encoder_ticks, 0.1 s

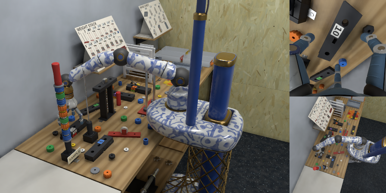R joints -18 66 20 54 -22 63 35, 612 284 82, 0 -1 -100, 100 4 0, 120, tips 0 -68 146, 59 33 147, -59 34 147. Torso joints 587. Base. Camera -392 1320 955, 40 -79 -46, -89 -45 0
1839,2800,2280,2668,1802,2760,2444,120,0,-68,146,59,33,147,-59,34,147,587,0,0,2048

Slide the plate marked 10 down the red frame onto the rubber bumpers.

1840,2802,2280,2672,1802,2753,2444,121,0,-68,146,59,34,147,-59,34,147,587,0,0,2048
